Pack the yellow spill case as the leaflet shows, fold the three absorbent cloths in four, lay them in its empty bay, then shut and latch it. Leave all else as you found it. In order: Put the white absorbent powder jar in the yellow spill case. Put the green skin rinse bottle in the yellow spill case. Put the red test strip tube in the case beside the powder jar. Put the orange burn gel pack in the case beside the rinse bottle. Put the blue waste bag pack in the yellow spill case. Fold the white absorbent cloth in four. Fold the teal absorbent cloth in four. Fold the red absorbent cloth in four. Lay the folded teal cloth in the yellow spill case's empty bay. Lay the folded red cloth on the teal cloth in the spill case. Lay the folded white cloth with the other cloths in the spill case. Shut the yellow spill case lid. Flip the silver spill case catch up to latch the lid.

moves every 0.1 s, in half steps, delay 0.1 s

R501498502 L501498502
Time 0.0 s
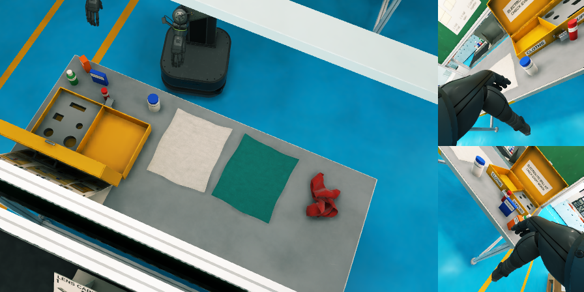C568 R392932584500600500487500401081t513490603i518589604m503590605r489590602l476588586e412885680 L486926528500600500513500599081t513510603i518411604m503410605r489410602l476412586e561856563

B502500499
B507501498
L503500500 B513501496
B520502493
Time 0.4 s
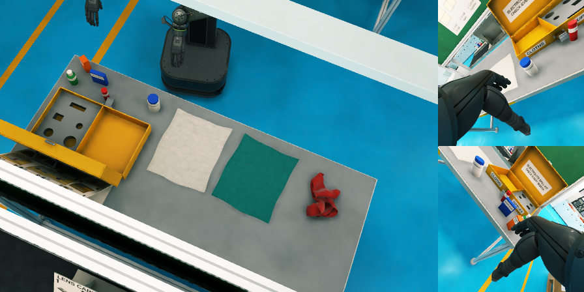C568 R392932584500600500486500401081t513490603i518589604m503590605r489590602l476588586e412885679 L486925526500600500514500599081t513510603i518411604m503410605r489410602l476412586e560856561

B527503491
B533504489
B538504487
B544504485
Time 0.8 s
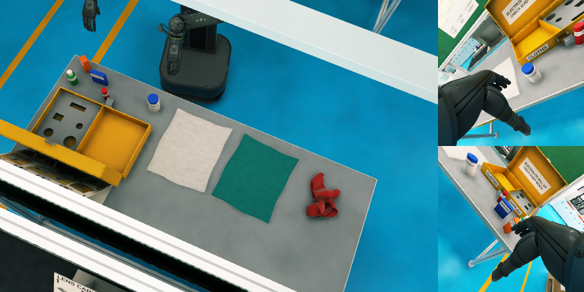C568 R389932574500600500483500401081t513490603i518589604m503590605r489590602l476588586e412885670 L482926515500600500516500599081t513510603i518411604m503410605r489410602l476412586e558856549

B549504484
B552504483
B555505482
B558505481
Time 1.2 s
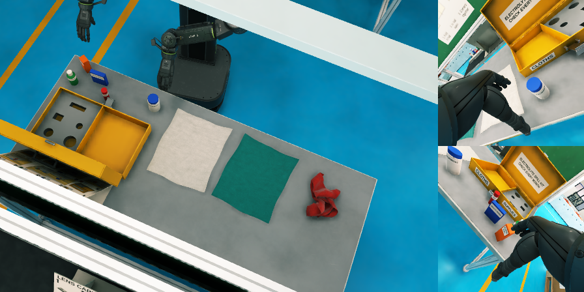C568 R384932559500600500479500402081t513490603i518589604m503590605r489590602l476588586e412885655 L473926495500600500521500598081t513510603i518411604m503410605r489410602l476412586e551856527

R504498502 B560506480
B561506479
B562505479
B561505480
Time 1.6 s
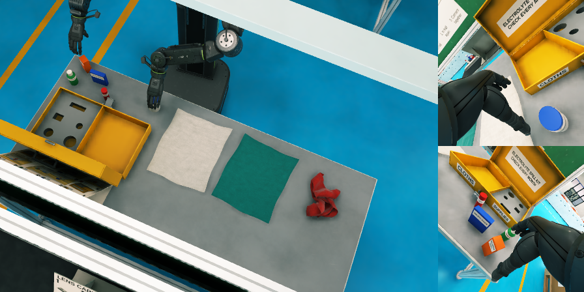C568 R377932541500600500473500404081t513490603i518589604m503590605r489590602l476588586e411885635 L462926472500600500527500596081t513510603i518411604m503410605r489410602l476412586e542856499

B560505480
B558505481
B555505482
B551505483
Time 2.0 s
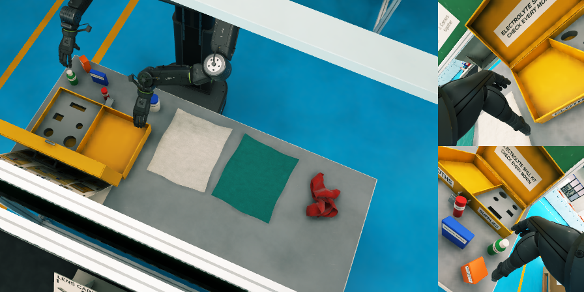C568 R369932524500600500467500406081t513490603i518589604m503590605r489590602l476588586e408885615 L450926449500600500533500595081t513510603i518411604m503410605r489410602l476412586e531856472

B547505484
B543504485
B538504487
B532503489
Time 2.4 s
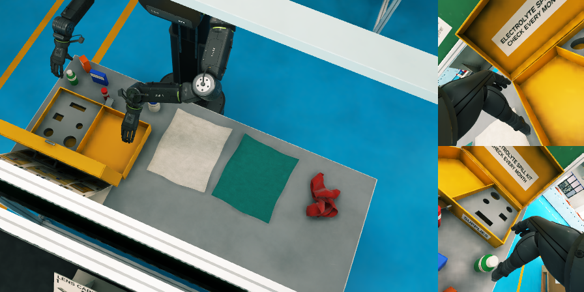C568 R362932511500600500463500407081t513490603i518589604m503590605r489590602l476588586e405885600 L439926432500600500537500593081t513510603i518411604m503410605r489410602l476412586e521856450

B525502492
B519502494
B513502496
hold
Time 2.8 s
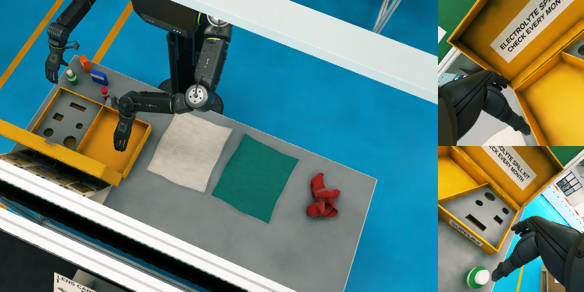C568 R358932504500600500461500408081t513490603i518589604m503590605r489590602l476588586e403885591 L434926424500600500539500592081t513510603i518411604m503410605r489410602l476412586e515856439

hold
hold
hold
hold
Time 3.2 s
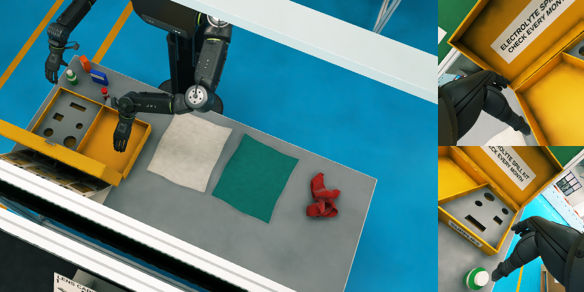C568 R358932504500600500461500408081t513490603i518589604m503590605r489590602l476588586e403885590 L434925424500600500539500592081t513510603i518411604m503410605r489410602l476412586e515856437

hold
hold
hold
hold
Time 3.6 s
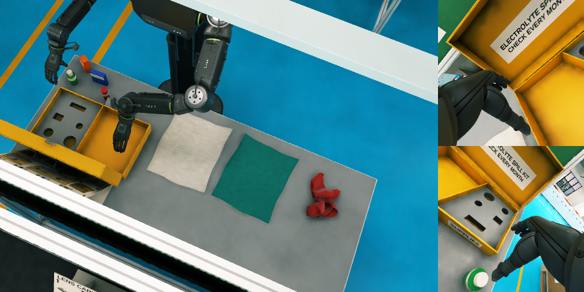C568 R358932503500600500461500408081t513490603i518589604m503590605r489590602l476588586e403885590 L433926423500600500539500592081t513510603i518411604m503410605r489410602l476412586e515856437

L513496497501496502500
L527496489505492503500
L551494474512484508500
L573492459517476515500
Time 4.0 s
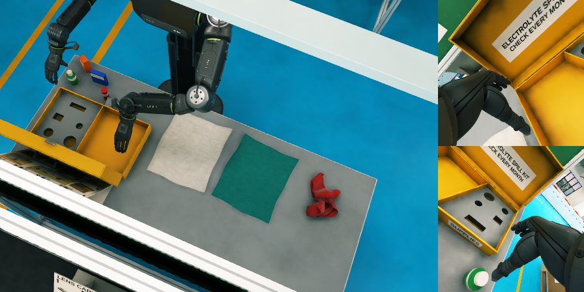C568 R358932504500600500461500408081t513490603i518589604m503590605r489590602l476588586e403885590 L435925423499600501537499593081t513510603i518411604m503410605r489410602l476412586e516856437

L588490450521470516500e592494487
L593488443522468518500e594486489
L589486441522466518500
L585484439522466518500
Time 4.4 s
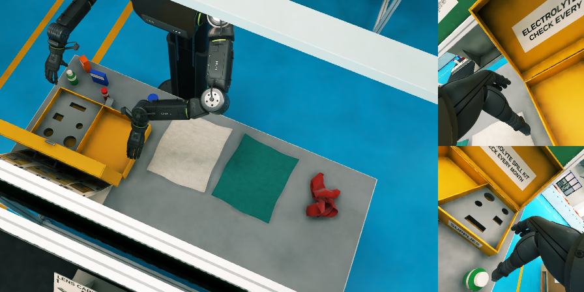C568 R358932503500600500461500408081t513490603i518589604m503590605r489590602l476588586e403885590 L448924415490599512523491597081t513510603i518411604m503410605r489410602l476412586e529856435

L579486439524466517500
L575486437524466517500
L569486436524466517500
L563486438522466518500
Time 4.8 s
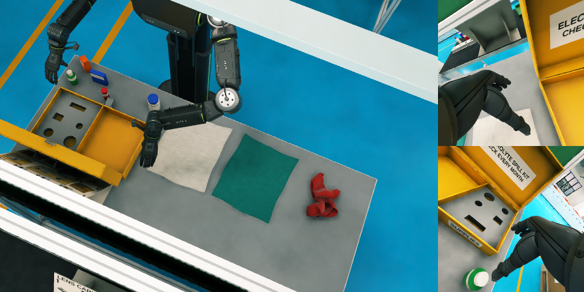C568 R358932503500600500461500408081t513490603i518589604m503590605r489590602l476588586e403885590 L459922405478595521506480598081t513510603i518411604m503410605r489410602l476412586e541854435

L559486439522466518500
L553486442522466518500e530488502
L549484440522466518500
L544482436522466518500
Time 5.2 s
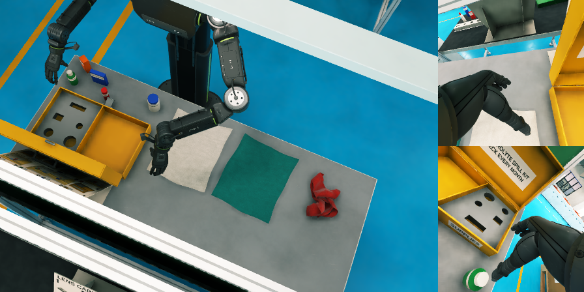C568 R358932503500600500461500408081t513490603i518589604m503590605r489590602l476588586e403885590 L468920396464589527491467594081t513510603i518411604m503410605r489410602l476412586e548853436

L538484433522466518500
L536484430522466518500
L531484426524466520500
L525482423522466518500
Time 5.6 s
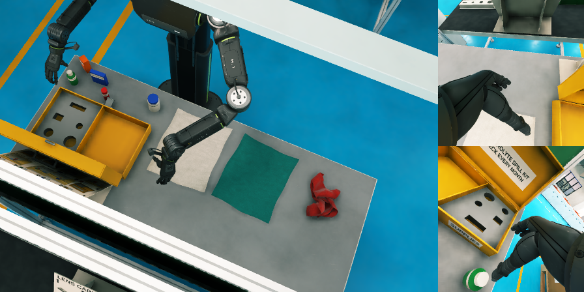C568 R358932503500600500461500408081t513490603i518589604m503590605r489590602l476588586e403885590 L473917385451581530478454586081t513510603i518411604m503410605r489410602l476412586e550852436

L521482421522466518500
L516482418522466518500
L512482416524464517500
L507482420521466516500
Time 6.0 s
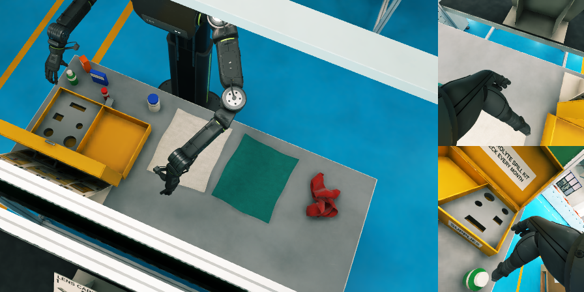C568 R358932503500600500461500408081t513490603i518589604m503590605r489590602l476588586e403885590 L476914372437572530468441574081t513510603i518411604m503410605r489410602l476412586e545852435

L503484436518472513500
L500488456513480510500
L500492477508488507500
L501496492
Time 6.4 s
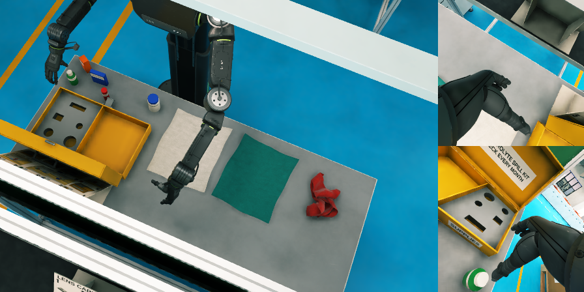C568 R358932503500600500461500408081t513490603i518589604m503590605r489590602l476588586e403885590 L476912362428564528463432563081t513510603i518411604m503410605r489410602l476412586e530852434

hold
hold
hold
hold
hold
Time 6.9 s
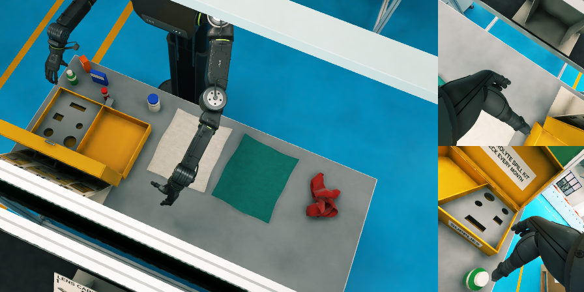C568 R358932503500600500461500408081t513490603i518589604m503590605r489590602l476588586e403885590 L476912361427563527463431562081t513510603i518411604m503410605r489410602l476412586e526851434

hold
L504498505
L505496506
hold
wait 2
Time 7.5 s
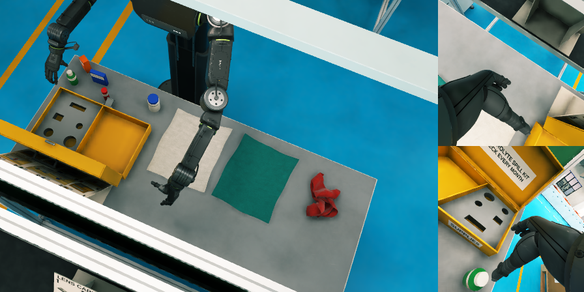C568 R358932503500600500461500408081t513490603i518589604m503590605r489590602l476588586e403885590 L476912361427563527463431562081t513510603i518411604m503410605r489410602l476412586e527851434

hold
hold
Rr500499500
Ri501500500m501500500r500485501l500495502
Ri502500500r501459492l503472506
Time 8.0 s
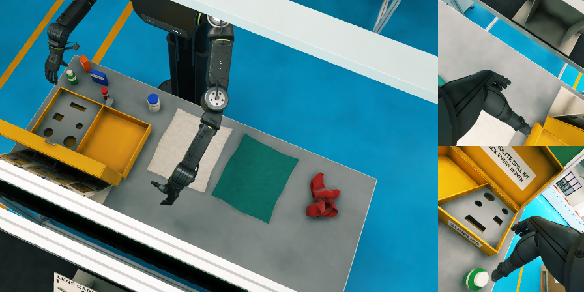C568 R358932503500600500461500408081t513490603i518589604m503590605r489589602l476588586e403885590 L476911361427563527463431562081t513510603i518411604m503410605r489410602l476412586e528851434

Rm502500500r502447467l506450491
Rr502461457l506451467
Rr501484465l502473462
Rr501497484l501494474
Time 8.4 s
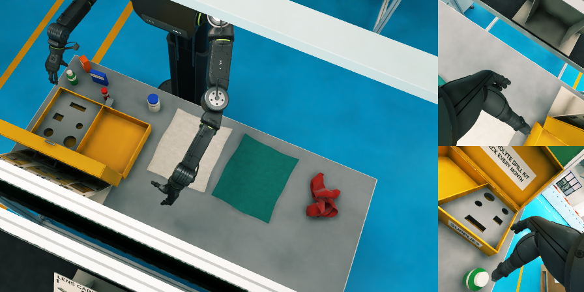C568 R358932503500600500461500408081t513490603i520589604m505590605r491534567l481533569e403885590 L476911361427563527463431562081t513510603i518411604m503410605r489410602l476412586e528851434

Rr500499494l500502490
R503498500r500500496l501500496
R512498498
R527498496t500501500i500499500m500499500l500500499
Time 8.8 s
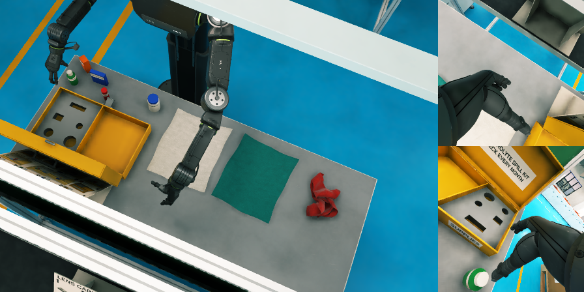C568 R358932503500600500461500408081t513489603i520589604m505590605r491533557l482533551e403885590 L476911361427563527463431562081t513510603i518411604m503410605r489410602l476412586e528851434

R558496489500498500500l500500499
R589496482500496500500t500501501m500498500
R612494476500494500500
R622494473500494500500t500501501i500499501
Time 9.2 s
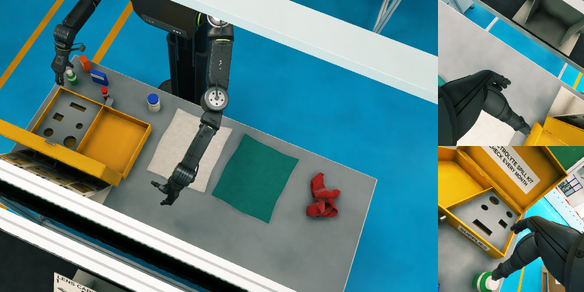C568 R367932501500600500462500408081t513490603i520588604m505588605r491534556l482533550e406887590 L476911361427563527463431562081t513510603i518411604m503410605r489410602l476412586e528851434

R625494473500494500500m500499500
R625494473499494498500i500498501m500499500
R625496476499494498500t500501500m500499500
R625496476499494498500t500502501m500498500
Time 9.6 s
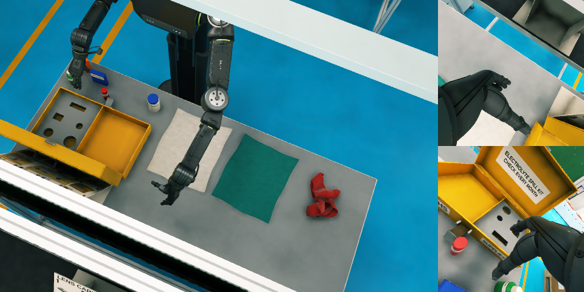C568 R386931497500600500465500406081t513491604i520587605m505587605r491534556l482533550e415891590 L476911361427563527463431562081t513510603i518411604m503410605r489410602l476412586e528851434

R626498478500494500500t500505501i500499500m500498500r500500499
R626498478500494500500t500501500
R626500478500494500500t500503501m500498500
R626502478499494498500t500509502i500496501m500494500r500500498l500500498e561512487
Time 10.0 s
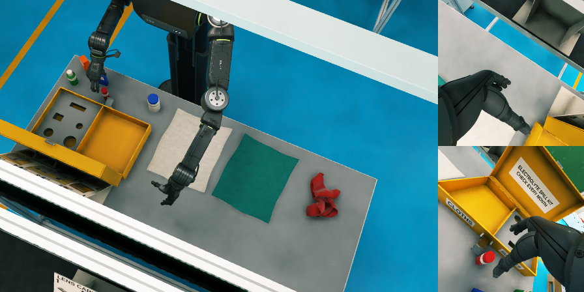C568 R406931493500600501468500405079t513494604i520585605m505585605r491534555l482533550e426894588 L476911361427563527463431562081t513510603i518411604m503410605r489410602l476412586e528851434

R625506479499494498500t500499500i501500500m500499500r500500501l501500500e540508489
R626510481499494498500t500503501i500496501m500497501r500500499l500500499e522506490
R624514482499494498500t500495498i500501499m500502500r500500501l500500501e510508487
R623520483499492498500t500498499i500500499e512510483
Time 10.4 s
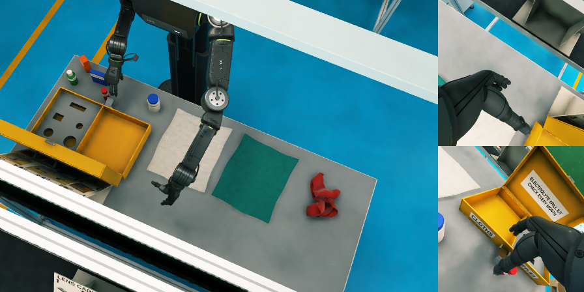C568 R426932489500600500470500404072t513498605i520583606m505582606r492533555l482533549e435896587 L476911361427563527463431562081t513510603i518411604m503410605r489410602l476412586e528851434

R624524485t500501500i500501500m500499500e511512478
R622528486499492498500t500499500m500500499e513514474
R622530486i500499500m500500499e506516467
R618532487500494500500m500501500e516516466
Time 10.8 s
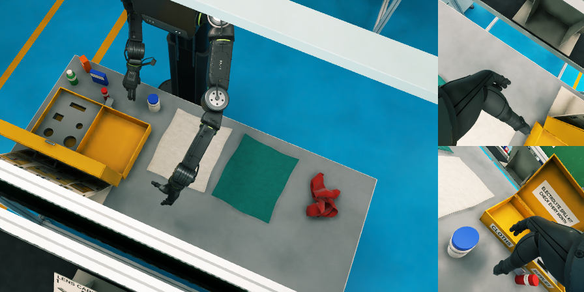C568 R445936486500600500474500404074t513497605i520584606m505582605r492533555l482533550e437898584 L476912361427563527463431562081t513510603i518411604m503410605r489410602l476412586e528851434

R598528490500494500500
R575520494
R544512498
hold
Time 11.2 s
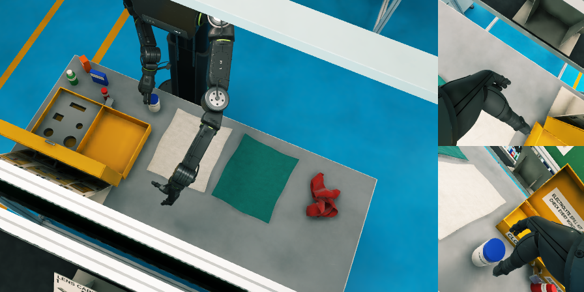C568 R460940485499600500476500403075t513495605i520582605m505583605r492533555l482533550e440899579 L476912361427563527463431562081t513510603i518411604m503410605r489410602l476412586e528851434

hold
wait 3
R500498503
R499498506
hold
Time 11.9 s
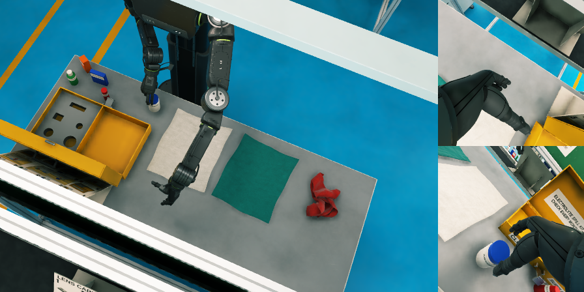C568 R462941484500600500477500403075t513495605i520582605m505583605r492533555l482533550e442900579 L476912361427563527463431562081t513510603i518411604m503410605r489410602l476412586e528851434

hold
hold
hold
R498506501i500499500e489502496
R497516503t500505501i500497501m500497500r500500499l500500499e478504492
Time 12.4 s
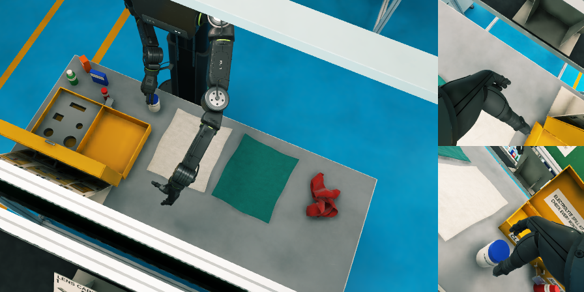C568 R462941485500600500477500403075t513495605i520582605m505583605r492533555l482533550e442899579 L476912361427563527463431562081t513510603i518411604m503410605r489410602l476412586e528851434

R497534503t500501500i500498500m500498500r500501500l501500500e463508489
R495548504499500498500t500503500i500497500m500496500e455508485
R495548504r500500501e462506487
R495538504t499500500i500501500m500499500
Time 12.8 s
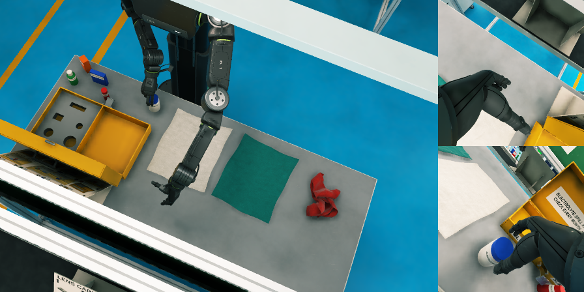C568 R461946485500600500477500403069t513498605i520579606m505580605r492534555l483533550e438900578 L476912361427563527463431562081t513510603i518411604m503410605r489410602l476412586e528851434

Rt500505501i500497501m500496500r500500499l500500499
Rt500500499i500499500m500499500r500500499l499500500
R500504503t500502500m500498500
Rt500508500i500496500m500496500r500500498l500500498
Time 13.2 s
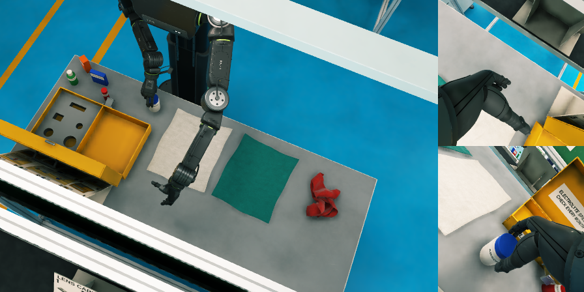C568 R461950485500600500477500403064t513501605i520577606m505577605r492534555l482533550e435900577 L476911361427563527463431562081t513510603i518411604m503410605r489410602l476412586e528851434

Rt500501500i500498500m500495500r500500501l501500500
Rt500502500i500497500m500495500
Rt500500499i500498499m500495500
Ri500497499m500495500
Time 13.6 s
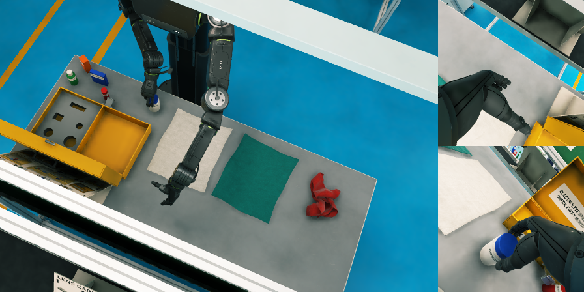C568 R461950485500600500477500403057t513504605i520574606m505572605r492534555l482533550e434900577 L476912361427563527463431562081t513510603i518411604m503410605r489410602l476412586e528851434

Rt500502500i500496500m500495500
Rt500504500i500494500m500498500
Rt500504500m500501500
Ri500495500
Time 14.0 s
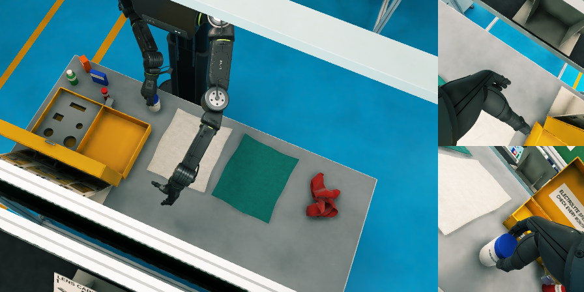C568 R461950485500600500477500403049t513507605i520569605m505568605r492534556l482533550e434900577 L476912361427563527463431562081t513510603i518411604m503410605r489410602l476412586e528851434

Rt500504500i500495500
Rt500504500i501500500
Rt500507500i500497500m500496500r500500499
Rt501515498i499493499m500492498r500500497l500500498
Rt502521496i499488498m500489497
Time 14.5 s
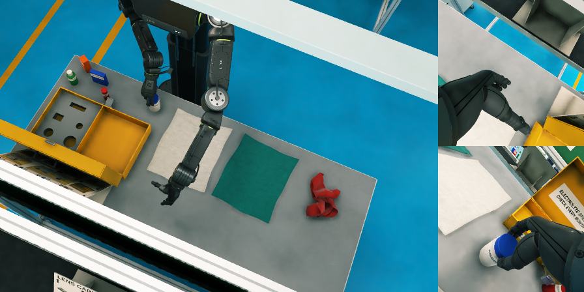C568 R461950485500600500477500403047t513509605i520568605m505569605r492534556l482533550e434900577 L476912361427563527463431562081t513510603i518411604m503410605r489410602l476412586e528851434

Rm500491498
Rt502522496i499486498m500489498r500500498l501500498
Rr500500498
Ri498487498m500490498r500500498l501500498
Rr500500498l500500498
hold
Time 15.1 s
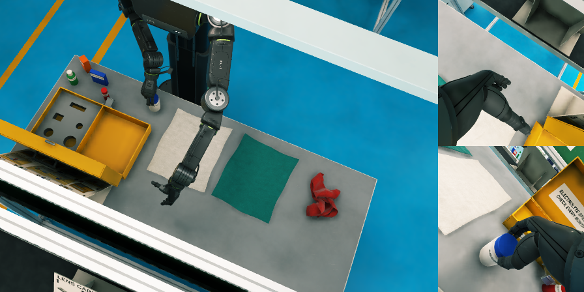C568 R461950485500600500477500403043t513511605i520566605m505566605r492533551l483533546e434900577 L476912361427563527463431562081t513510603i518411604m503410605r489410602l476412586e528851434

Rr500500498l500500498
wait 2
R498486501r500501499l500501499
R498472501
R493442498
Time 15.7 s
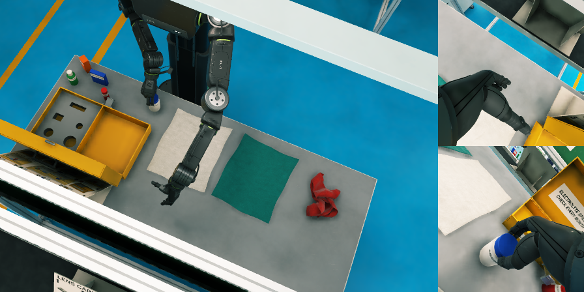C568 R461949485500600500477500403043t513511605i520566605m505566605r492534549l482533544e434900577 L476912361427563527463431562081t513510603i518411604m503410605r489410602l476412586e528851434

R487420493
R468408482r499501499l500501499
R449414472
R429430463e484512467
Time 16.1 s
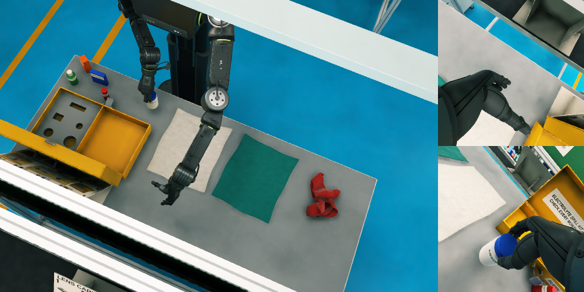C568 R458938483500600500477500403043t513511605i520566605m505566605r492535548l482534543e434901577 L476911361427563527463431562081t513510603i518411604m503410605r489410602l476412586e528851434

R414448457e480512462
R405466453e469512458
R401478451
R399488451
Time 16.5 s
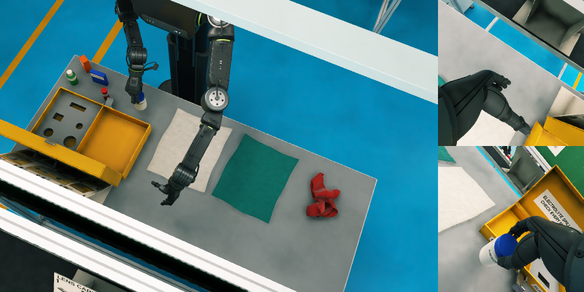C568 R445930476501600500477500403043t513511605i520566605m505566605r491535547l482535543e431902571 L476912361427563527463431562081t513510603i518411604m503410605r489410602l476412586e528851434

R397494449498504501500
R396496448498506501500
R398496446498508501500
R398496446500508500500e436494446
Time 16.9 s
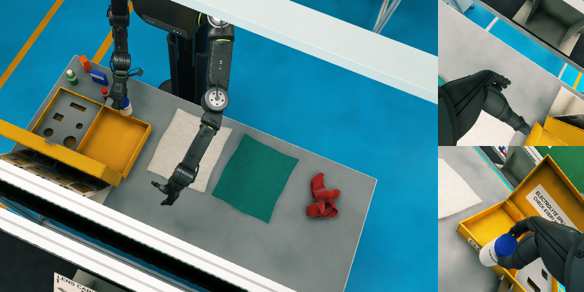C568 R429930468500600500475500403043t513511605i520566605m505566605r491535547l482535543e422903564 L476912361427563527463431562081t513510603i518411604m503410605r489410602l476412586e528851434

R400498447500510500500e438492445
R398498446500510500500
R398496446498512501500
R398496446498512501500
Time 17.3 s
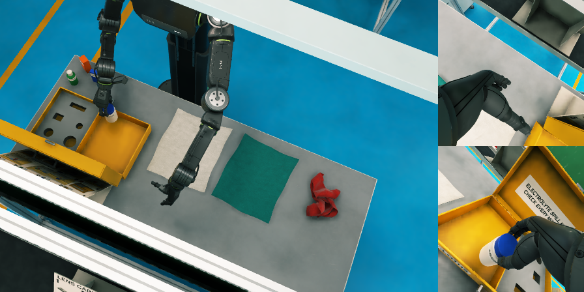C568 R413930459501600500471500404043t513511605i520566605m505566605r491535547l482535543e413902556 L476912361427563527463431562081t513510603i518411604m503410605r489410602l476412586e528851434

R399496445498512501500
R399496445498510501500
R400496447498510501500
R400496447
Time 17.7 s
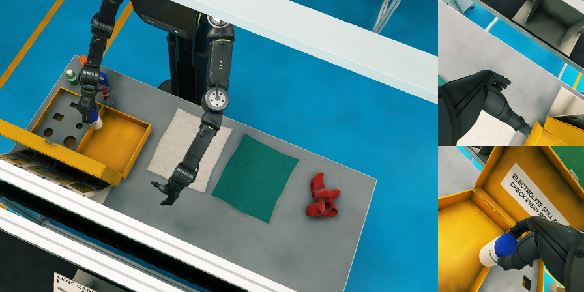C568 R397930450500600500465500406043t513511605i520566605m505566605r491535547l482535543e407901547 L476912361427563527463431562081t513510603i518411604m503410605r489410602l476412586e528851434

R400498447500506500500
R400502447500506500500
R402510445
R409528450498504501500
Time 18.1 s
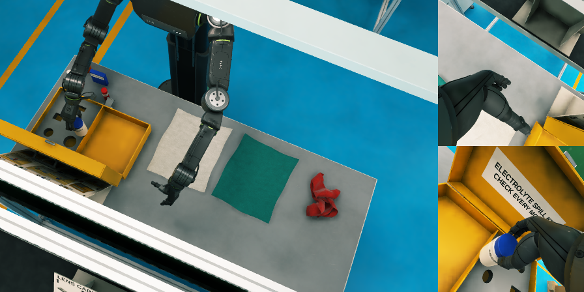C568 R381930441501600500462500408043t513511605i520566605m505566605r491535547l482535543e401897538 L476912361427563527463431562081t513510603i518411604m503410605r489410602l476412586e528851434

R422544458
R446548472
R470542485
R487528497
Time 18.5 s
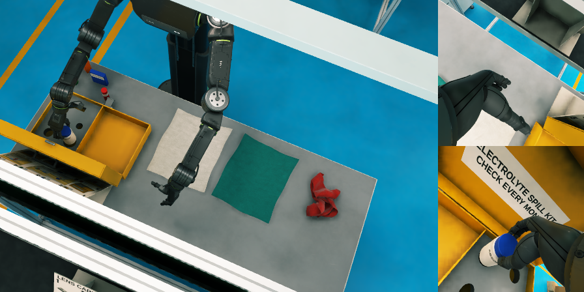C568 R370937434501600500461500408043t513511605i520566605m505566605r491535547l482535543e398893530 L476912361427563527463431562081t513510603i518411604m503410605r489410602l476412586e528851434

hold
hold
hold
hold
